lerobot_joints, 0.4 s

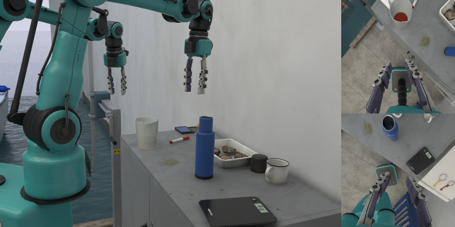R joints 23 17 96 0 94 0, 507 -378 400, -6 3 -100, -39 -92 0, 50. L joints -15 31 102 -5 81 27, 657 26 335, 17 4 -98, 20 -98 0, 38. Torso joints 309. Camera -605 -776 590, 89 39 -23, 40 -91 2
{"right_j1.pos": 22.7, "right_j2.pos": 17.3, "right_j3.pos": 96.4, "right_j4.pos": 0.0, "right_j5.pos": 93.8, "right_j6.pos": 0.1, "right_grip.pos": 43, "left_j1.pos": -15.5, "left_j2.pos": 30.9, "left_j3.pos": 102.4, "left_j4.pos": -4.8, "left_j5.pos": 80.8, "left_j6.pos": 27.3, "left_grip.pos": 33, "t1.pos": 309.0}

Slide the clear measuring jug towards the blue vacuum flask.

{"right_j1.pos": 16.3, "right_j2.pos": 35.1, "right_j3.pos": 97.8, "right_j4.pos": 4.9, "right_j5.pos": 97.2, "right_j6.pos": 35.3, "right_grip.pos": 43, "left_j1.pos": -18.4, "left_j2.pos": 39.6, "left_j3.pos": 108.5, "left_j4.pos": -16.3, "left_j5.pos": 73.1, "left_j6.pos": 46.1, "left_grip.pos": 33, "t1.pos": 309.0}
